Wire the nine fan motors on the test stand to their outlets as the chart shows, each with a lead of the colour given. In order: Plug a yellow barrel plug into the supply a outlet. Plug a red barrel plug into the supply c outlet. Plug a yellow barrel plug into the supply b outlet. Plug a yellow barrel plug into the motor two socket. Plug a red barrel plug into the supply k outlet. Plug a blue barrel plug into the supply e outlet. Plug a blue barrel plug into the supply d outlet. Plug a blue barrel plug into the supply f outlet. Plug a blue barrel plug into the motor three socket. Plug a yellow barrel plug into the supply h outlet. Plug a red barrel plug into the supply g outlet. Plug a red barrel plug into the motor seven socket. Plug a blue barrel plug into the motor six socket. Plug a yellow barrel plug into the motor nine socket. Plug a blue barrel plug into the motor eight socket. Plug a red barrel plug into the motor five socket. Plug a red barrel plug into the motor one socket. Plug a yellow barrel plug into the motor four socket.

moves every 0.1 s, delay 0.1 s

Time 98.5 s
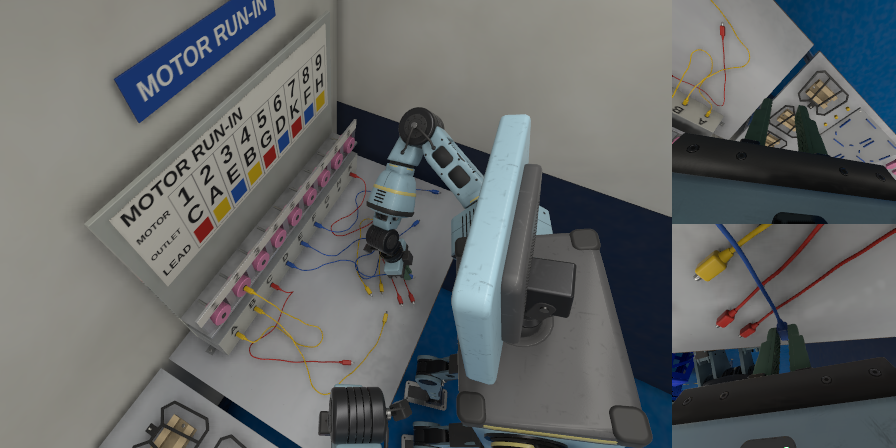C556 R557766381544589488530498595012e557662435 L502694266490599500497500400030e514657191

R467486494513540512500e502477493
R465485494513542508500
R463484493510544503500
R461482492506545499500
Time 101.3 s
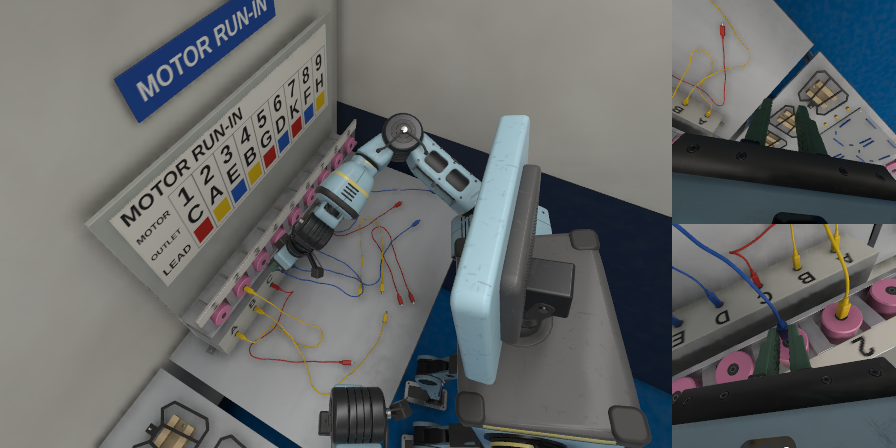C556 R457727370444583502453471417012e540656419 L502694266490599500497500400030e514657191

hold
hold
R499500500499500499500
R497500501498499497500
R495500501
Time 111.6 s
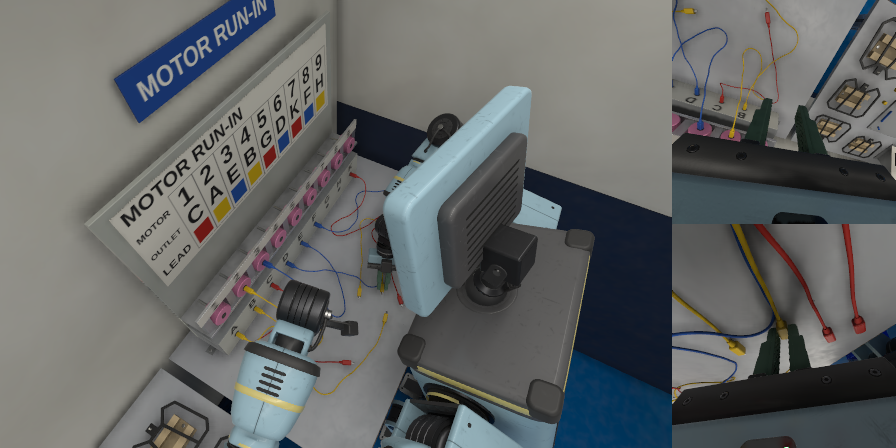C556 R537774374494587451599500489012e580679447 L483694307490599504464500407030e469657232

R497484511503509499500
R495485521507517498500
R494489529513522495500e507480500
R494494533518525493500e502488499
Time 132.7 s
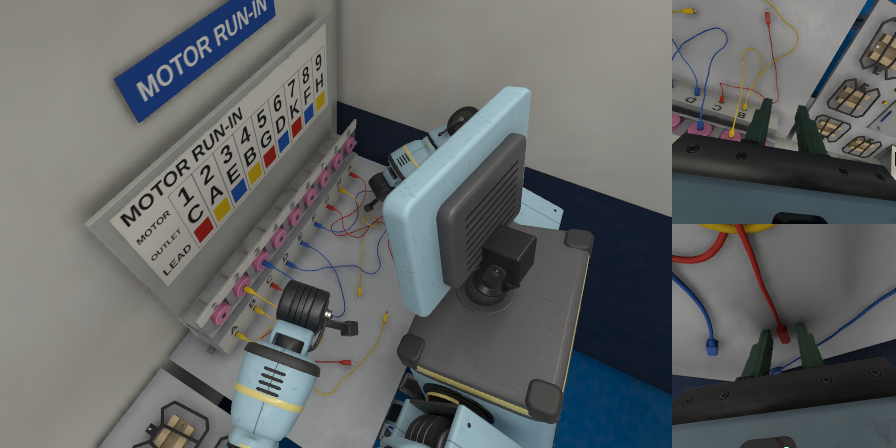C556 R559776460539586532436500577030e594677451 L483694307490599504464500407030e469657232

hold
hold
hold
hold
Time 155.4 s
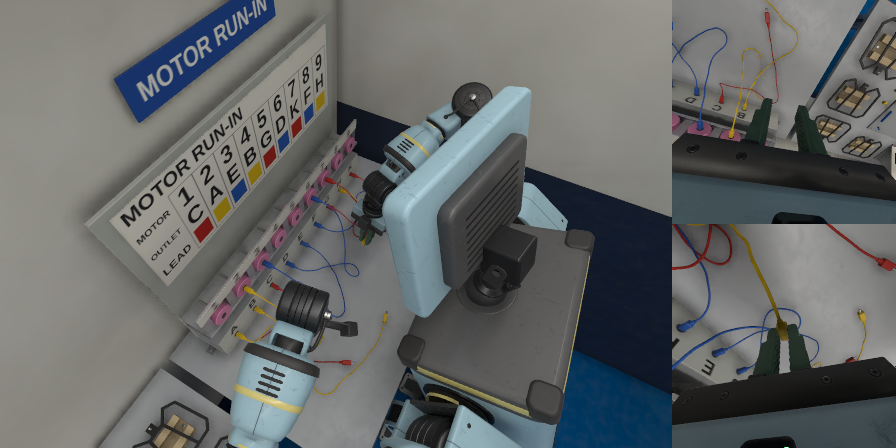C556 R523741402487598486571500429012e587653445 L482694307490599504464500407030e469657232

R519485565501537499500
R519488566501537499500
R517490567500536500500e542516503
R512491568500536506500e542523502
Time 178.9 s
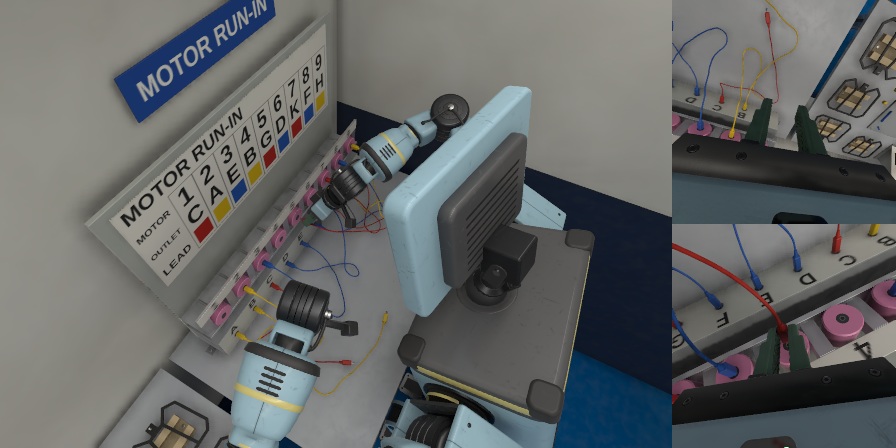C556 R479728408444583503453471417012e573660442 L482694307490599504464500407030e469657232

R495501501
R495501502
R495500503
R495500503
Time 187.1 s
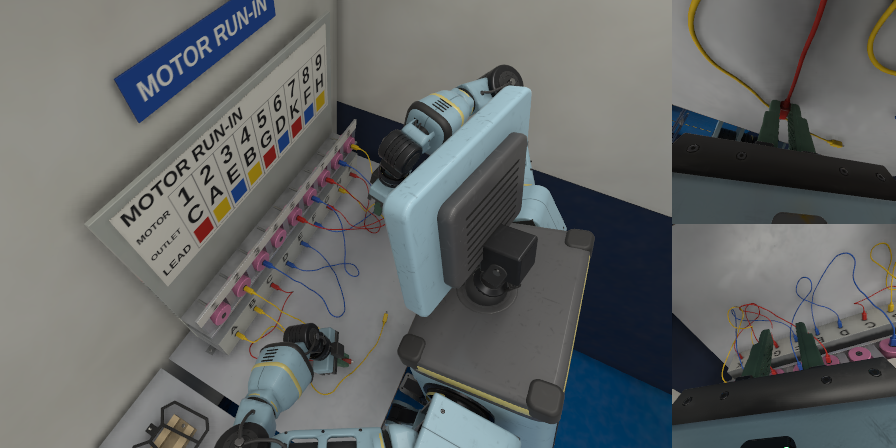C556 R530694395492599506439500421030e595637438 L507771317550587497506500600012e462687253

L494443500500512499500
L490438498500525499500e501466509
L485442498500537499500
L481451498500544499500
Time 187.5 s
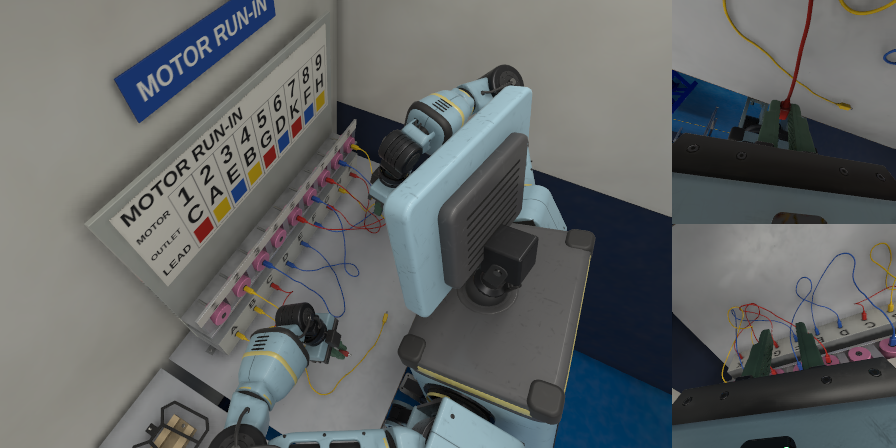C556 R531694395492599506439500421030e595637438 L504747316548587486530499595012e462675252

R500501500 L477462498499547499500
L474470498499548499500
L473478499500548500500e505485528
L472483500500548500500e506483524
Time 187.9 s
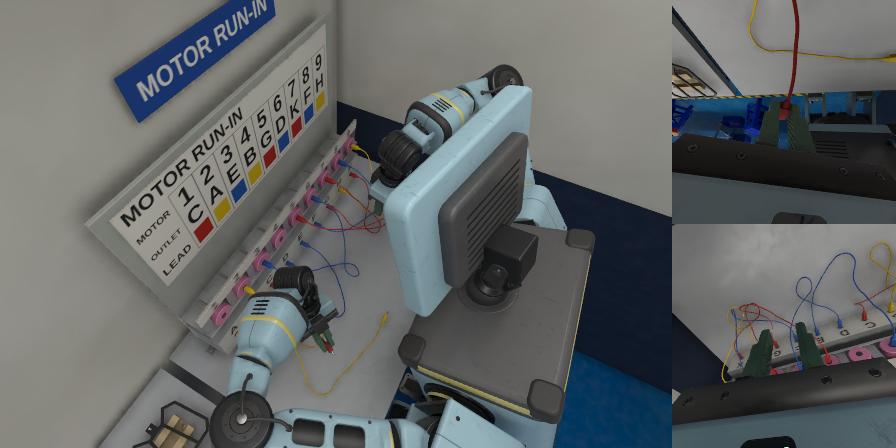C556 R530694395492599506439500421030e595637438 L494732316529586458584499554012e463667264

L470488501500548500500e509475521
L470491502500547500500e511468516
L470494503500547500500e508477508
L471497502500547500500e503490498
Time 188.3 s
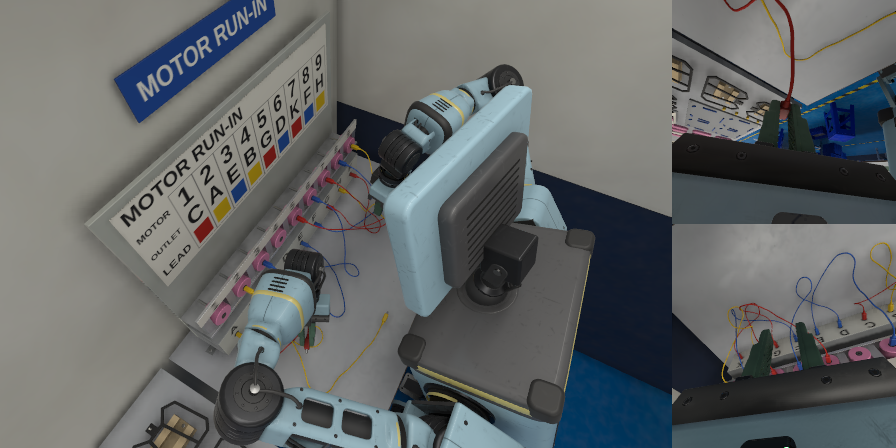C556 R531694395492599506439500421030e595637438 L481727316494586449599499487012e466657272

L472499502501547500500e500495489
L474501503501547500500e498497482
L475501504500547500500e498498478
L475502505500547500500e498499472
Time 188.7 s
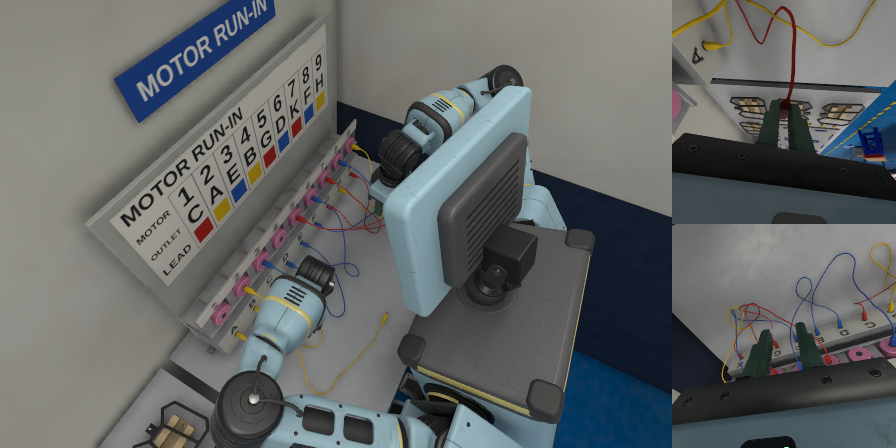C556 R530694395492599506439500421030e595637438 L469726318463586466567500426012e467654268

L476506505500547499500e495510463
L475503508501547499500e497509457
L473506509501547499500
L470504512501546500500
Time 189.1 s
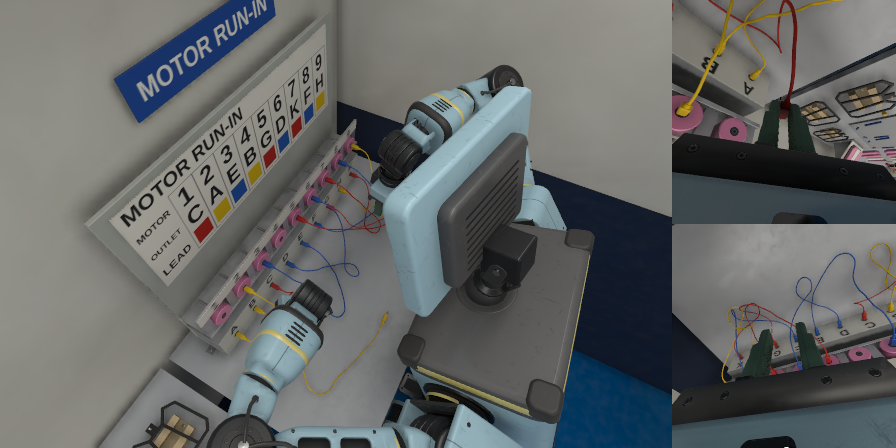C556 R531694395492599506439500421030e595637438 L459728321450587498503499400012e465656254

L464504515500540500500
L457501519500531500500e501508482
L459500519501518500500e499504498
L467499516e499501508
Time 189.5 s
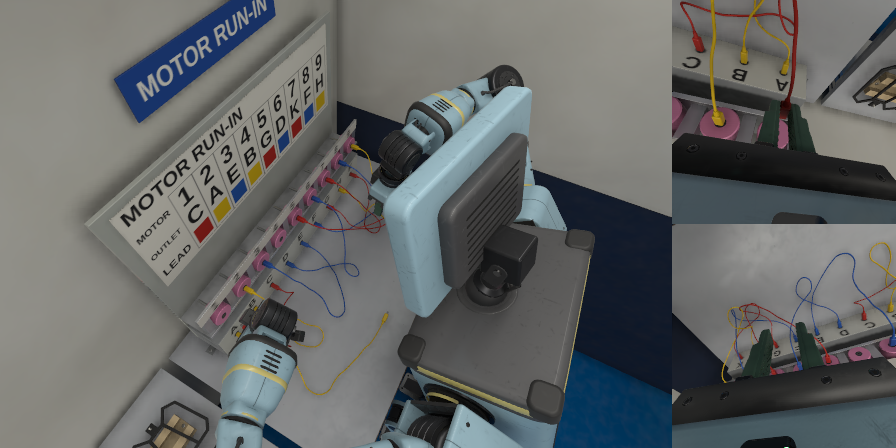C556 R531694395492599506439500421030e595637438 L442729327455586523452499412012e466660240

L482500509e498501508
hold
hold
hold
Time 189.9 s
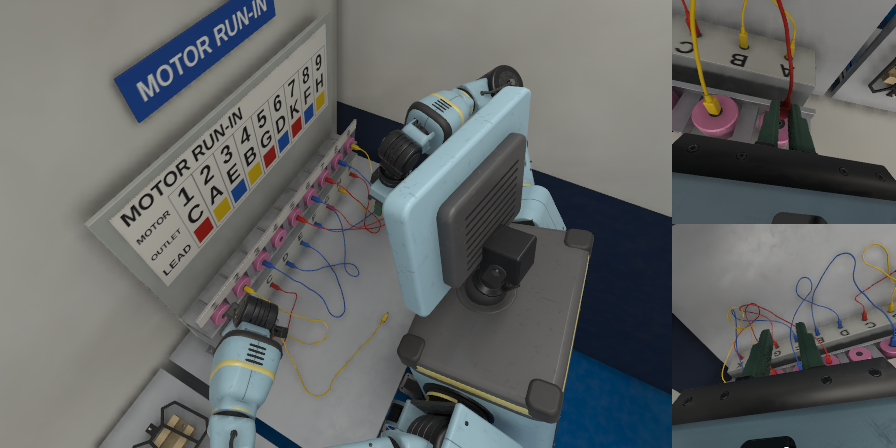C556 R531694395492599506439500421030e595637438 L436729331456586525450500413012e465661242

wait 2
L498499501
L496498502
L495498503
L495500503
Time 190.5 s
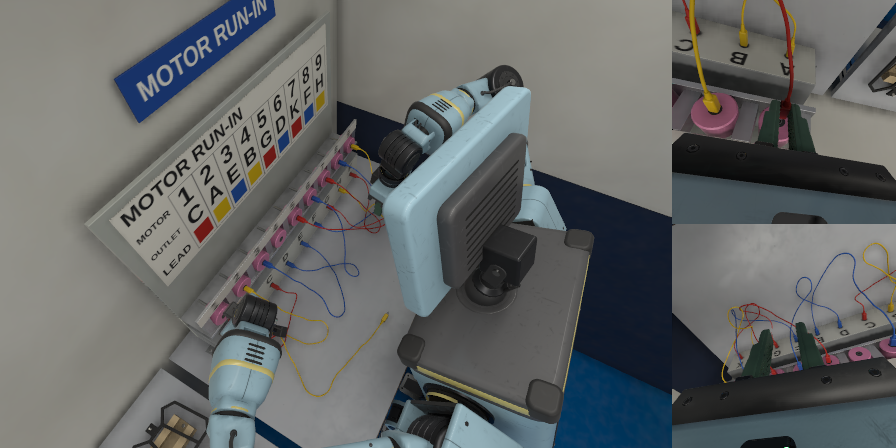C556 R531694395492599506439500421030e595637438 L435729331456586525451500413012e465661243

L495500502
L495500502
L494500502
L493500503
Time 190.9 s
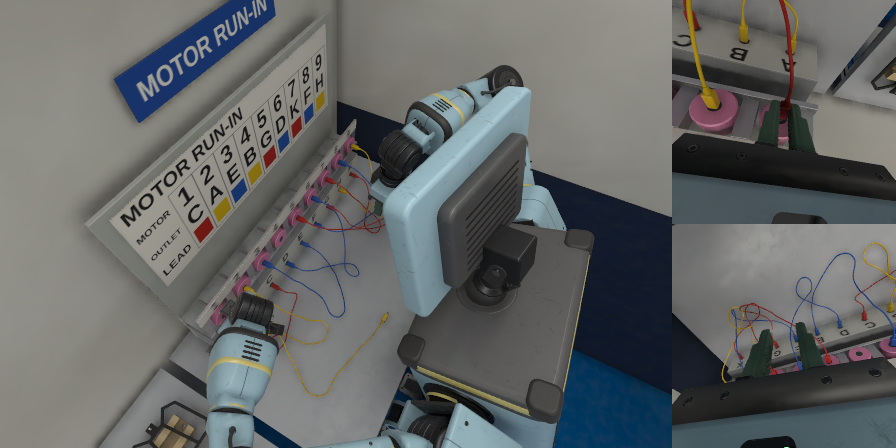C556 R531694395492599506439500421030e595637438 L433728332456586525450500413012e465661244

L492500504
L491500504
L490500505
L488501505
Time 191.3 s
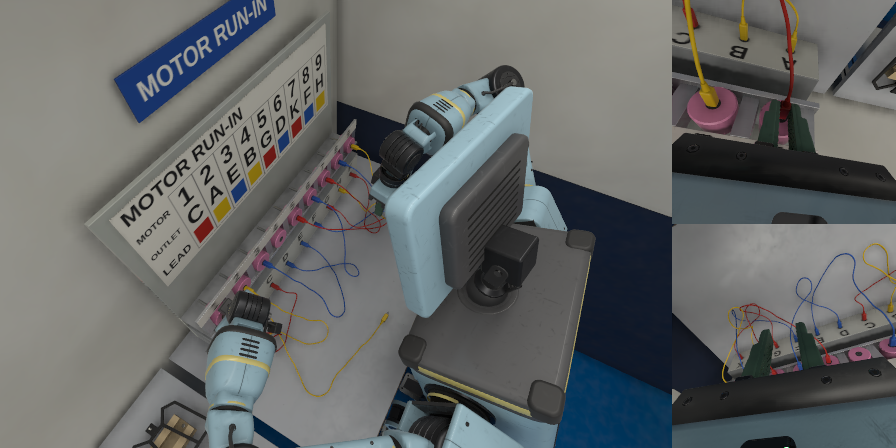C556 R531694394492599506439500421030e595637438 L432728332457587524450500413012e465661245

L489500505
L487500506
L498501501500500500500
L498501501501500502500
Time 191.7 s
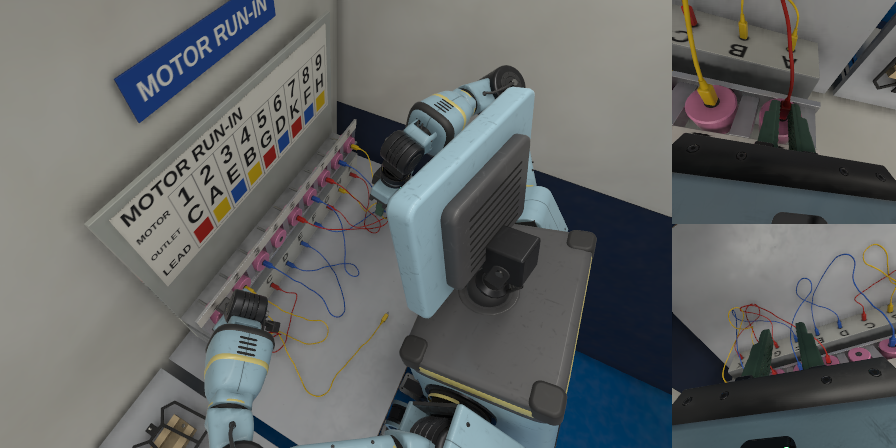C556 R531694394492599507439500421030e595637438 L431728333458587524450500413012e465661246

hold
hold
hold
hold
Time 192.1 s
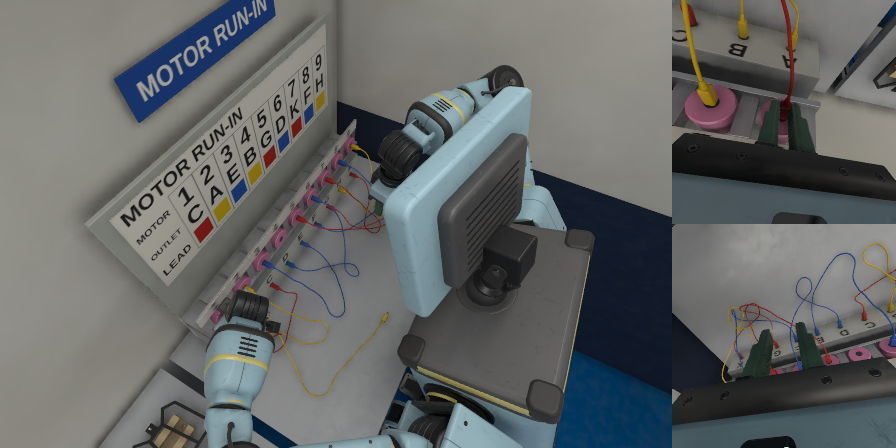C556 R531694395492599506439500421030e595637438 L431729333457587524450500413012e465662245

L498500500501500501500
L500500499
hold
L500500500500499501500
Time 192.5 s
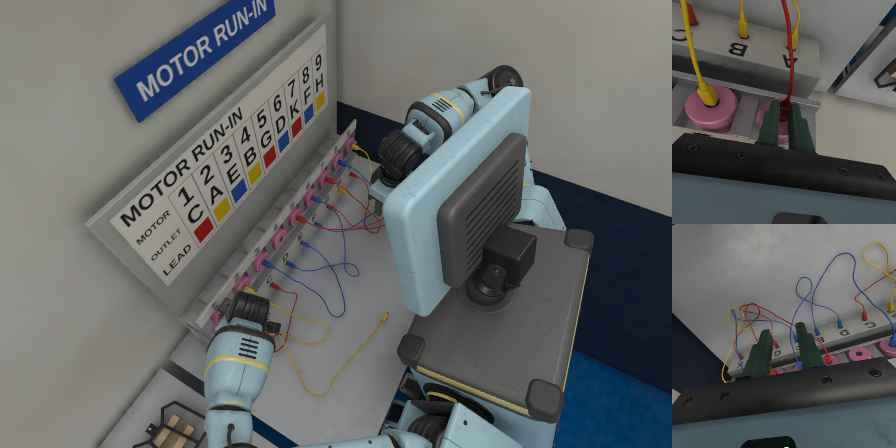C556 R531694395492599506439500421030e595637438 L431729333456586525450500413012e465662245

hold
hold
L500499499500500500518
hold
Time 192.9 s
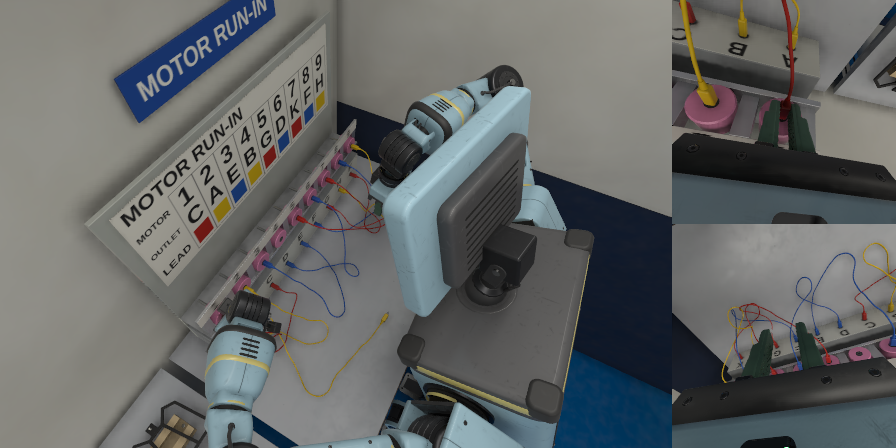C556 R531694395492599506439500421030e595637438 L431729333455586525451500413012e465662245

hold
hold
L501499500
L505492498
L510484495
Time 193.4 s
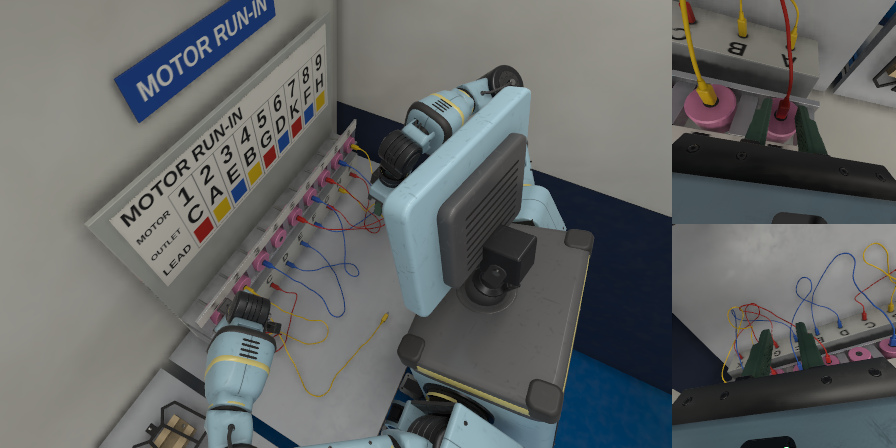C556 R531694395492599506439500421030e595637438 L432728333455586525451500413030e465661245

L521485492500502500500
L534492490500506500500
L549501493500516500500e506496481
L560508498500526500500
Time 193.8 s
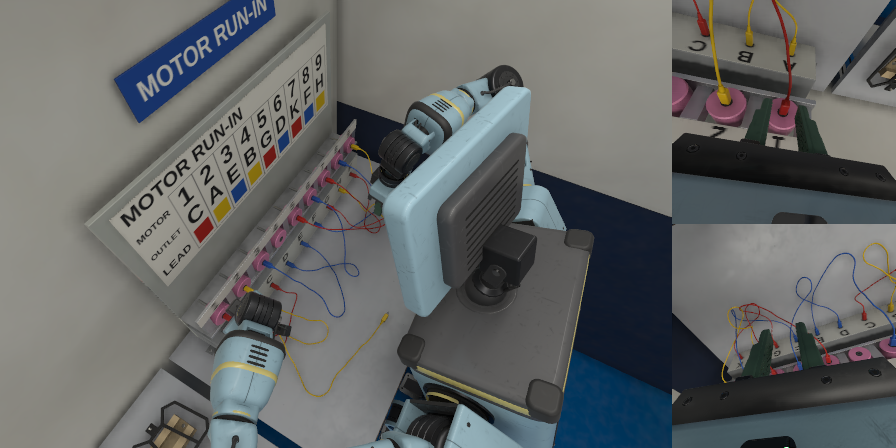C556 R531694395492599506439500421030e595637438 L441723330456586527447500415030e467659239

L565515507500533500500
L564519516500537499500
L562526522499538499500
L561528524500537500500e492509526
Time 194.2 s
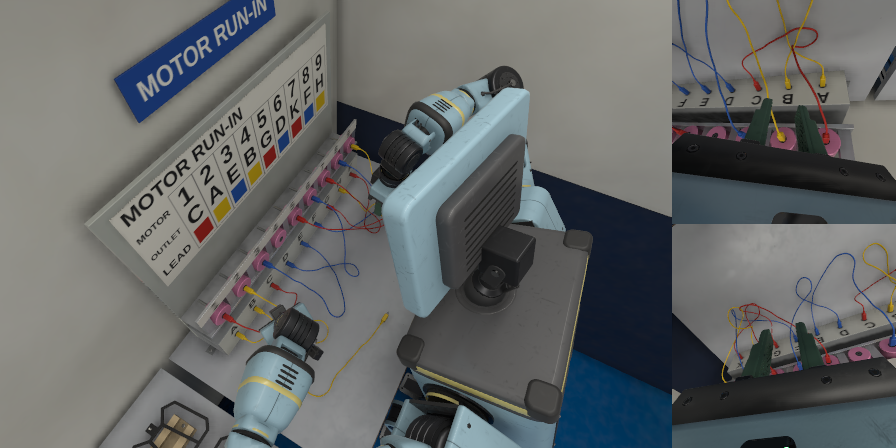C556 R531694395492599506439500421030e595638438 L467728332472586543416499446030e467661235

L562529521500534499500e492508532
L563528517500532499500
L563529514500531499500
L562530513500530500500
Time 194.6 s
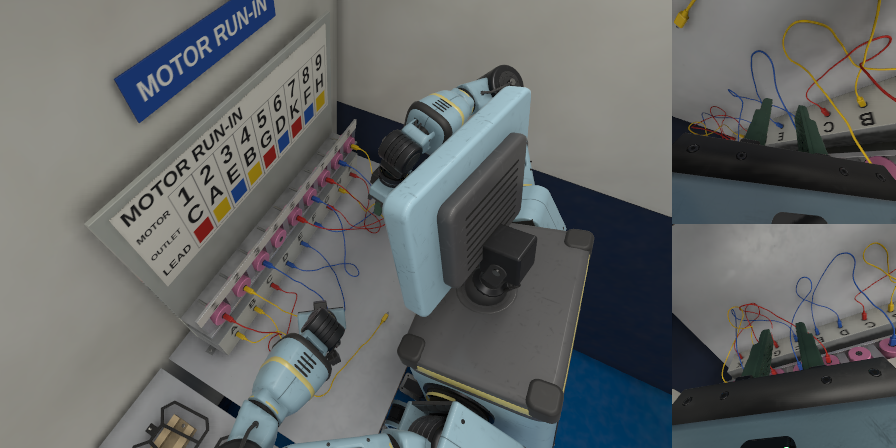C556 R531694395492599506439500421030e595637438 L494740341497586551400500495030e464665248

L561530512500529500500
L560532512500529500500e501520552
L557534511500527500500e505522553
L552536509500524499500e509526550
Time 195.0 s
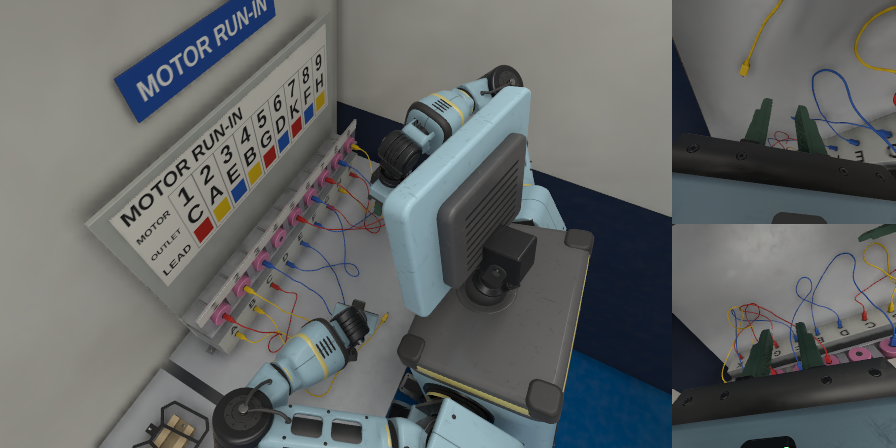C556 R530694395492599506439500421030e595637438 L520753346519586547407499538030e462674268

L538533506500515499500
L522529503
L509516501
L503505500
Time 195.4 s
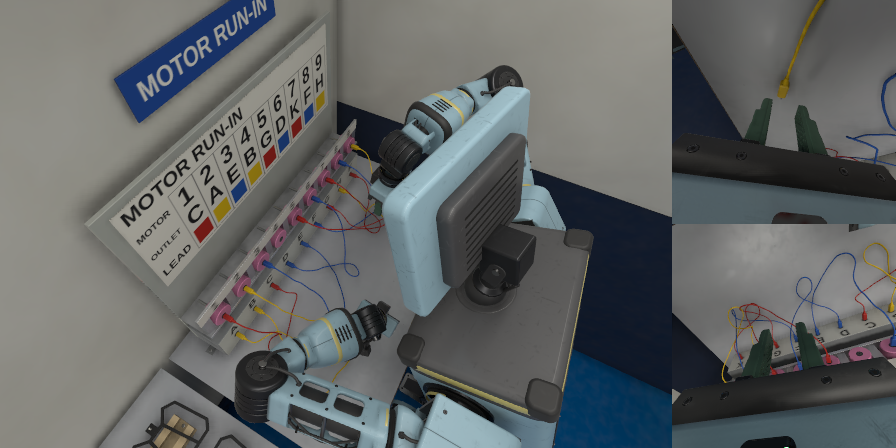C556 R531694395492599506439500421030e595638438 L537767349530586541419500558030e465686284

hold
L500500500
L499502500
L500509501500501500500
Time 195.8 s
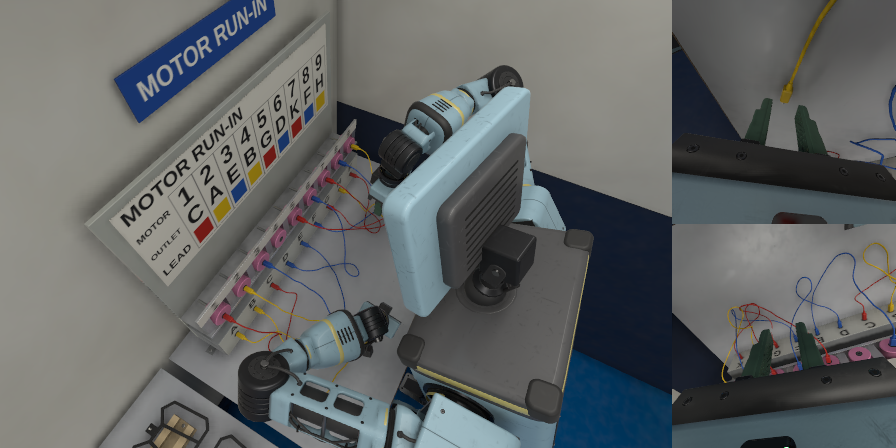C556 R531694395492599506439500421030e595638438 L538769349530586541419500558030e466688284

L501516502500502501500
L501517501
L500512501
L500506500
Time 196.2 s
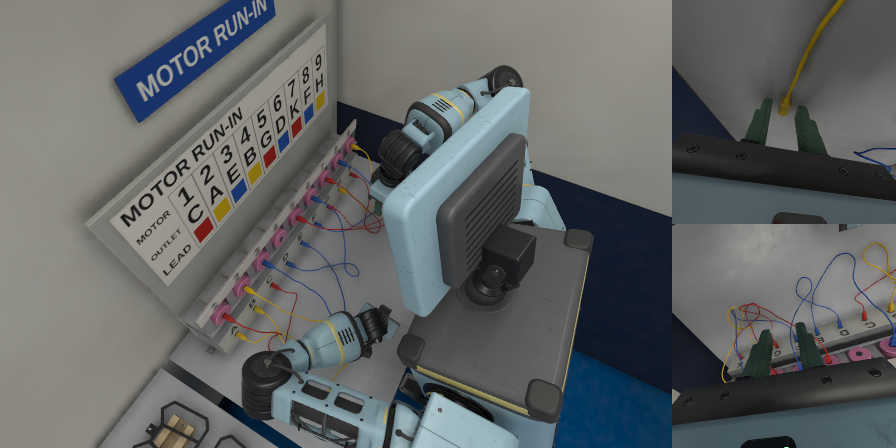C556 R531694395492599506439500421030e595638438 L538775349530586541420499559030e466692286

hold
hold
L500502500500500500470
hold
hold
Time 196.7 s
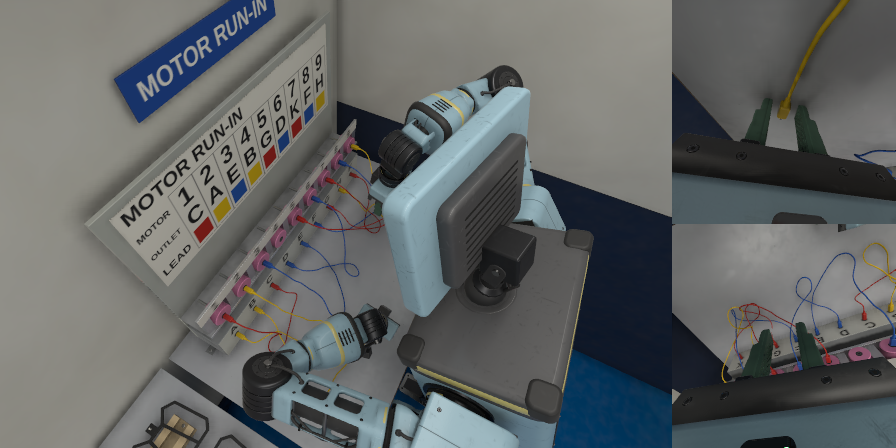C556 R531694395492599506439500421030e595638438 L538775349530586541420500560027e467693286

hold
hold
hold
L499494501
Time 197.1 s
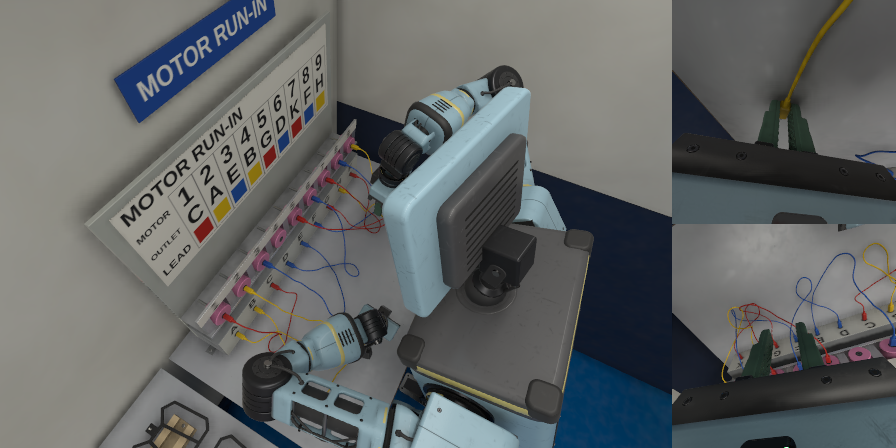C556 R531694395492599506439500421030e595638438 L539775349530586541420500560012e467693285

L498486501500498500500
L492478505500491500500
L482473511500482500500
L467467520500469500500
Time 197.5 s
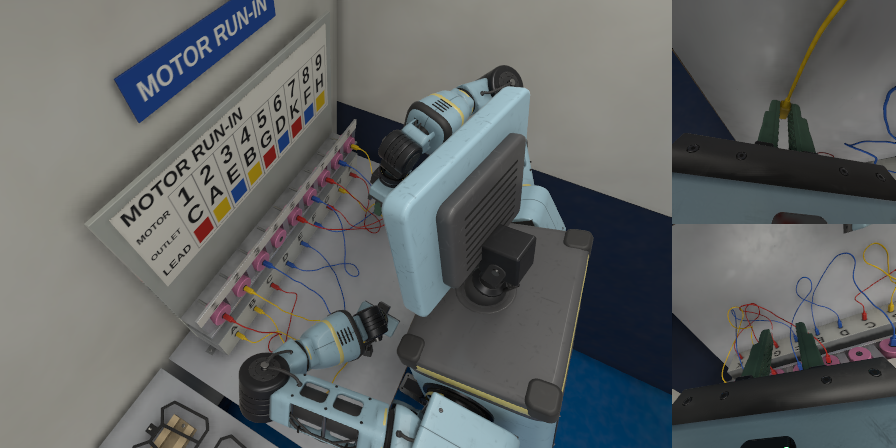C556 R531694395492599506439500421030e595638438 L536769351526586543415500552012e466690284

L454463528500458500500
L447462531500455500500e500488500
L444463531501455501500e502484508
L444464531501456501500
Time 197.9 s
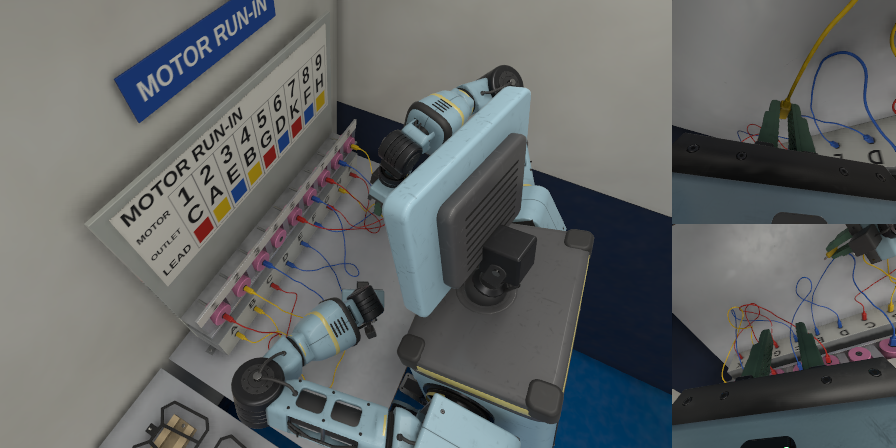C556 R530694395492599506439500421030e595637438 L516753363498586550400500495012e465686281

L444465530500457500500
L445464530500456500500
L447464528500455501500
L447469528500462501500
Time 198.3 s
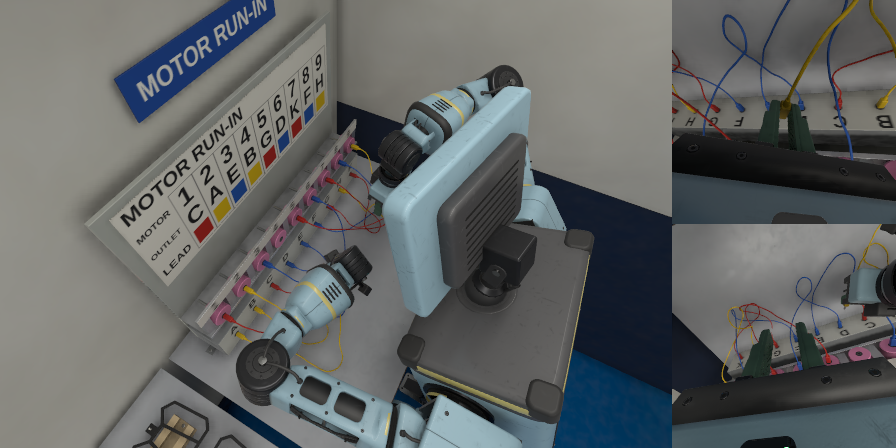C556 R530694395492599506439500421030e595637438 L492738375467586538424500435012e467679289

L447475529500473500500
L454485525501485500500
L466492519
L482498510
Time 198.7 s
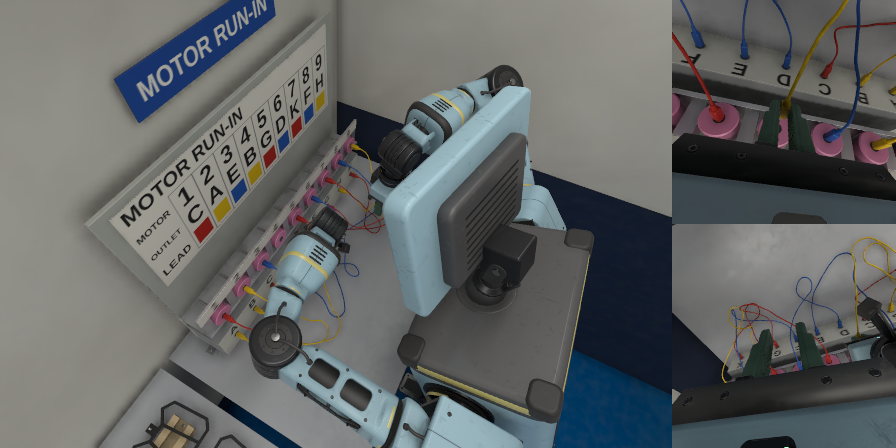C556 R530694395492599506439500421030e595637438 L471729386456586525452500412012e472675299

L494500503
L499501501
hold
hold
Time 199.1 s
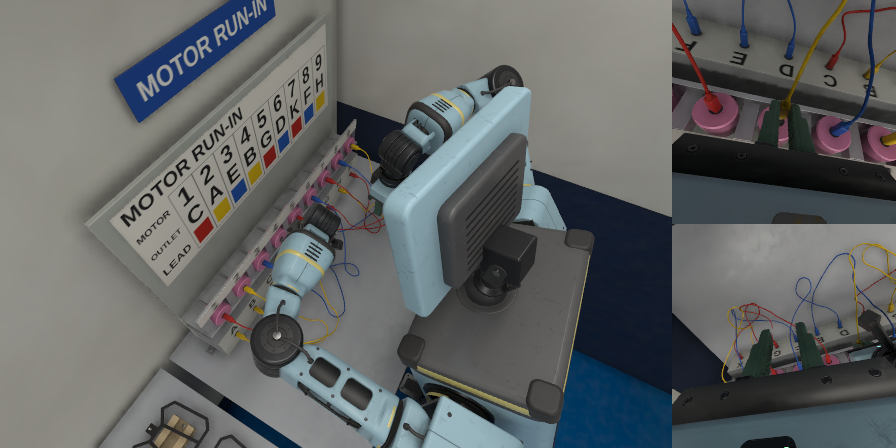C556 R531694395492599506439500421030e595637438 L468728388456586525451500413012e473675299

hold
L499501501499501500500
L497501503499501499500
L496501504
L495500503
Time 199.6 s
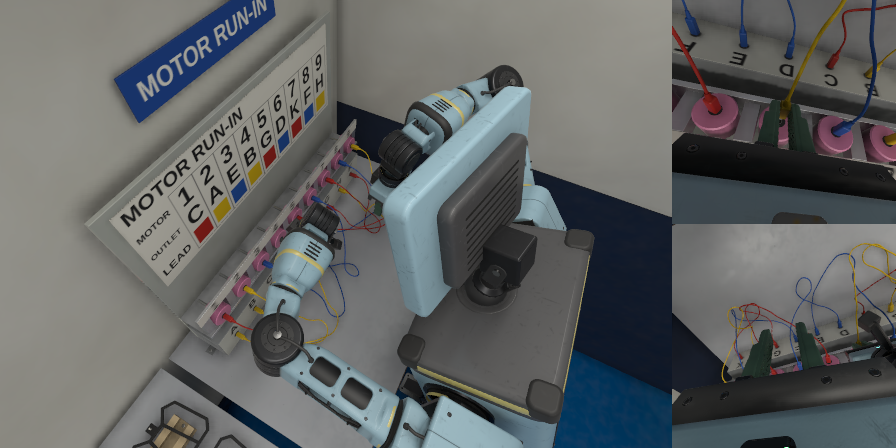C556 R531694395492599506439500421030e595637438 L467729389456587525450500413012e473675300

L495500503
L495499503
L495500503
L494500503
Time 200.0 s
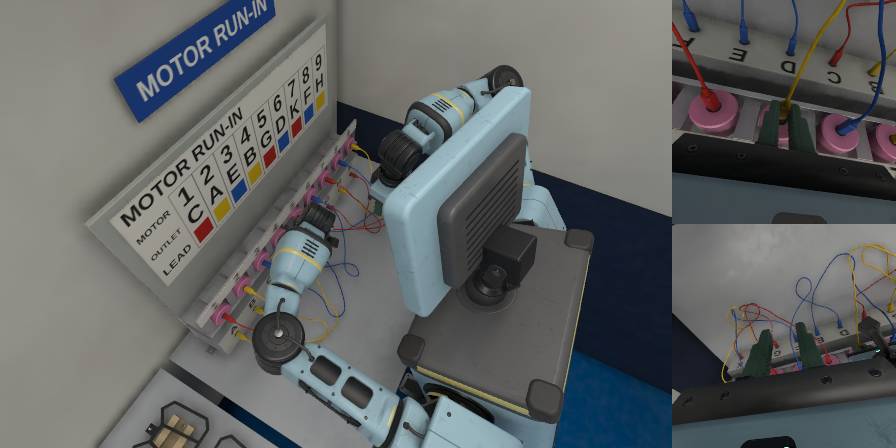C556 R531694395492599506439500421030e595637438 L465729390457587525450500413012e473676301

L493501504
L492501505
L491501506
L490501506
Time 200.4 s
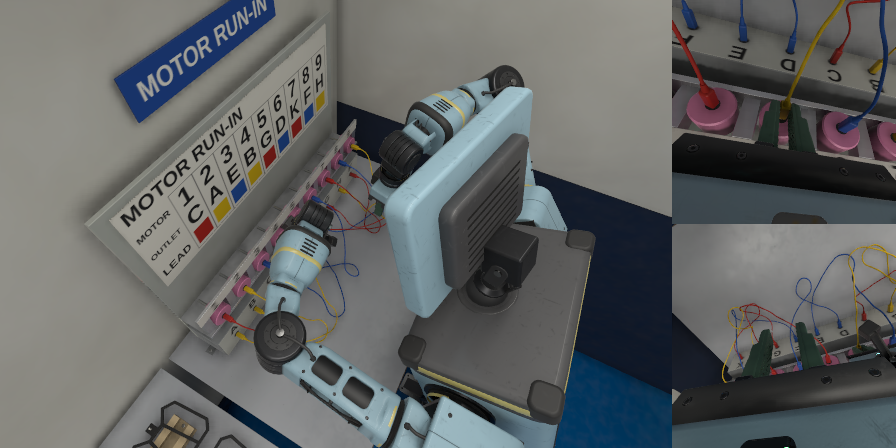C556 R531694394492599507439500421030e595637438 L464728390457587524450500413012e474676301

L489501507
L489501507
L499501501500500500500
L499501501501500501500
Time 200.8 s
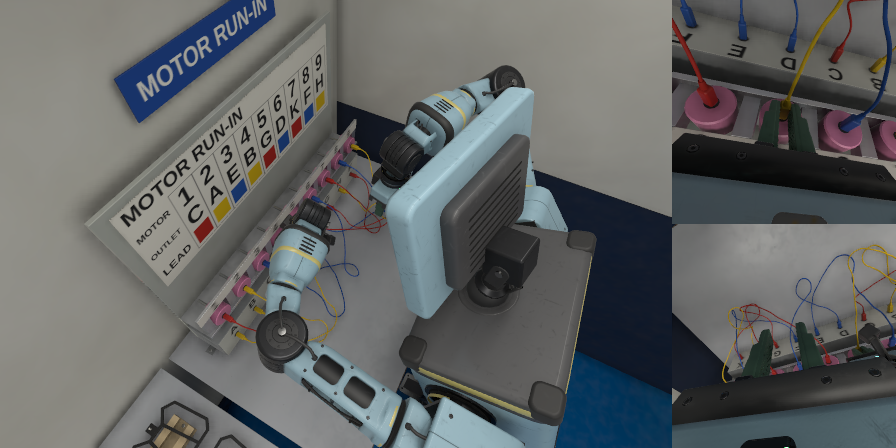C556 R531694394492599507439500421030e595637438 L464728391458588523450499413012e474676302

hold
hold
hold
hold
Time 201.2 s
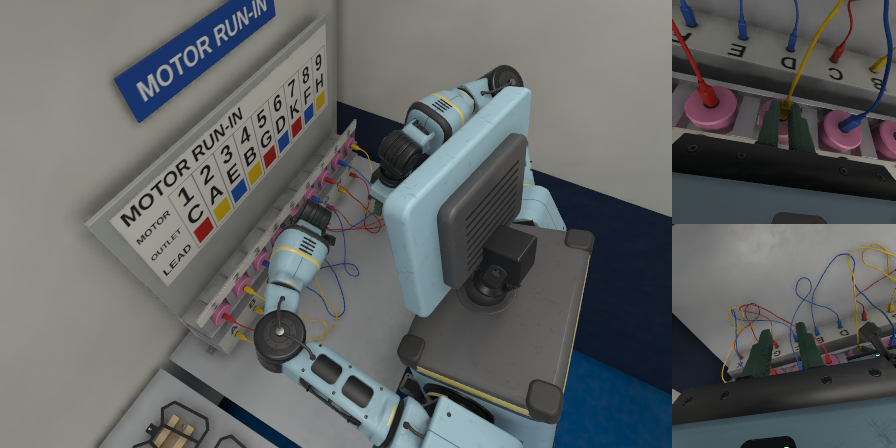C556 R531694395492599506439500421030e595637438 L464729391457587524450499413012e474676302

L500500501501500501500
L501500500
hold
hold
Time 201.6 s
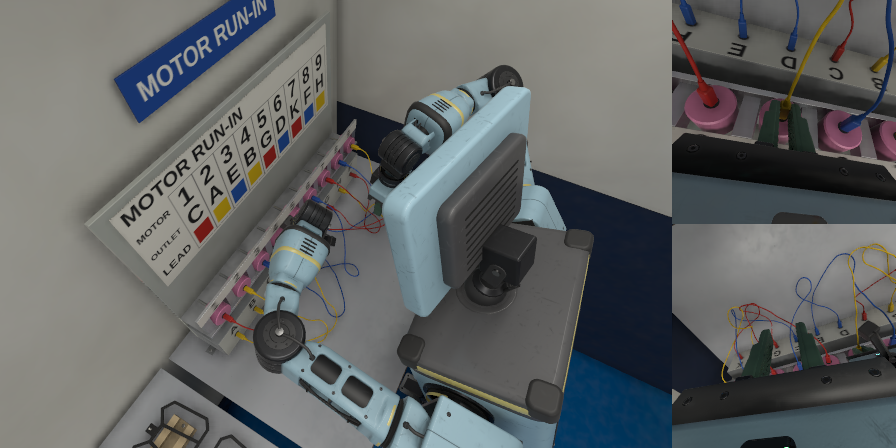C556 R530694395492599506439500421030e595637438 L464729391456587524450500413012e474676301

L501500500500500500518
hold
hold
hold
L501499499
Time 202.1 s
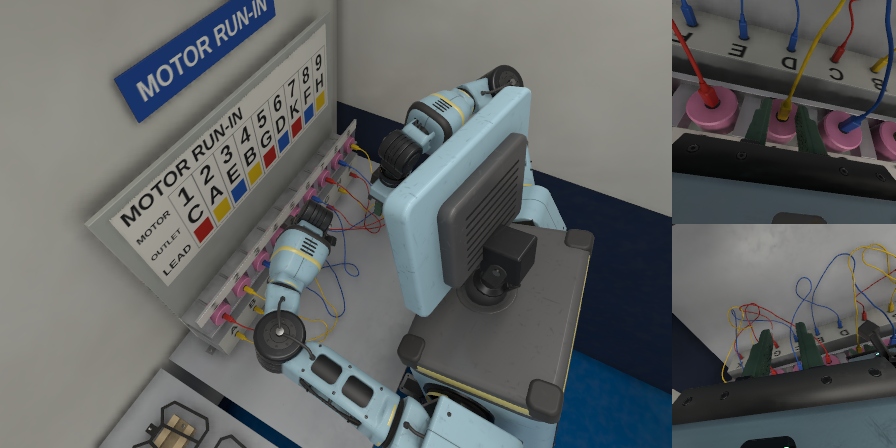C556 R531694395492599506439500421030e595637438 L464729391456587525450500413030e474676301

L504492497
L508482495
L511475494
L514470493
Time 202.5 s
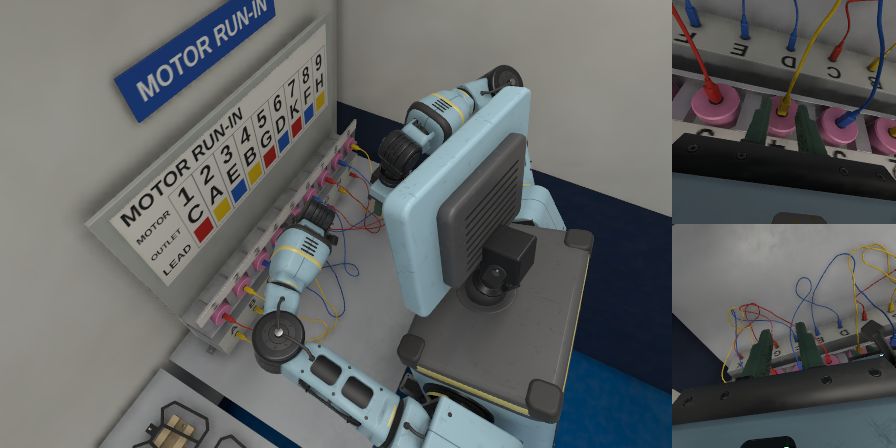C556 R530694395492599506439500421030e595637438 L466725390456587525450500413030e473673301

L518462490
L524455487
L529454484
L531458482
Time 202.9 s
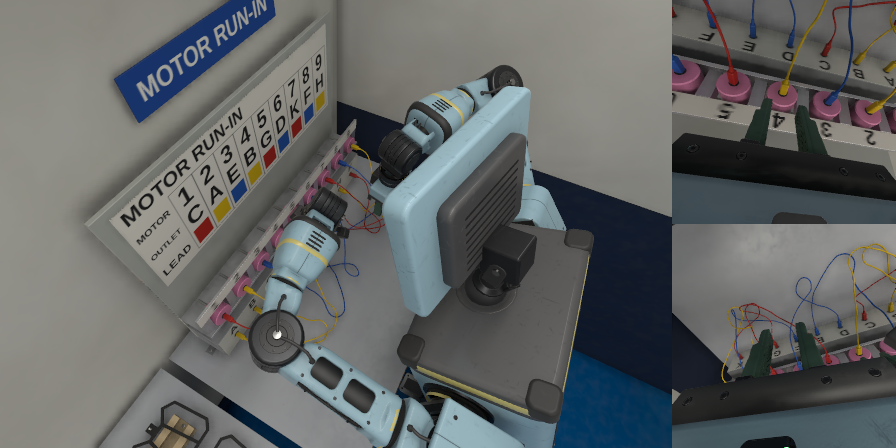C556 R530694395492600506439500421030e595637438 L473709386456586525450500413030e474664298

L527468484
L521478488
L511489494
hold
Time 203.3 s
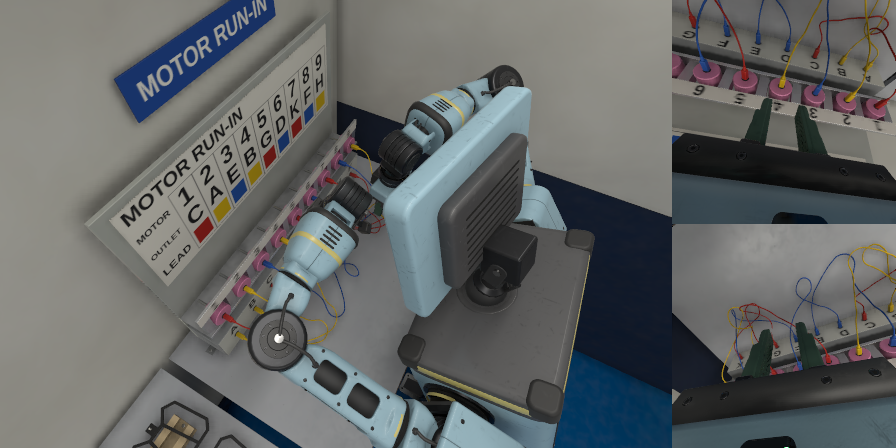C556 R531694395492599506439500421030e595637438 L485695379456586525451500413030e475656296

L500500500
hold
L500500500500501500500
hold
hold
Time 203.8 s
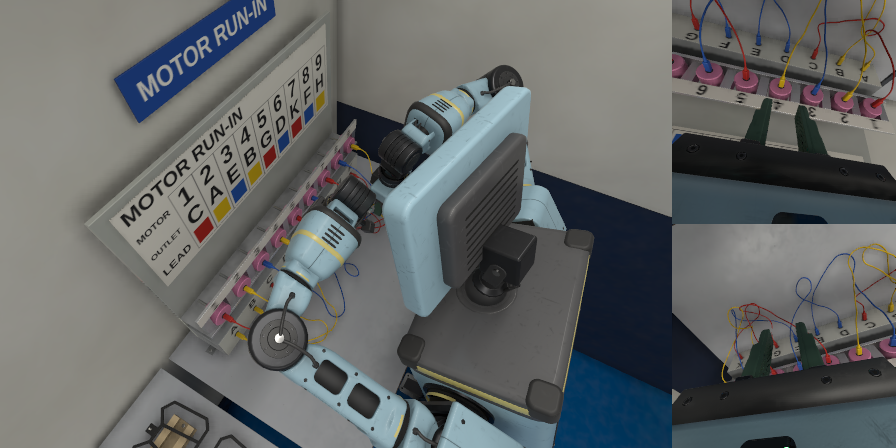C556 R531694395492599506439500421030e595637438 L486694378457587525450500413030e475655296

hold
hold
hold
hold
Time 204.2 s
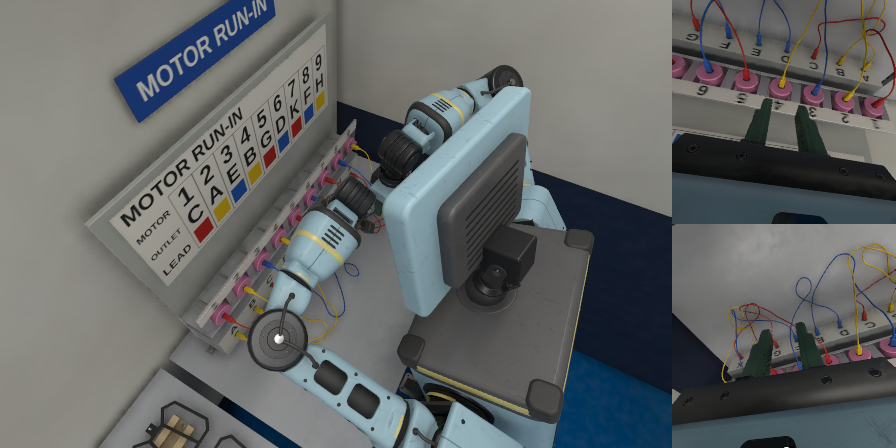C556 R531694395492599506439500421030e595637438 L486694378457587525450500413030e475655296

hold
hold
hold
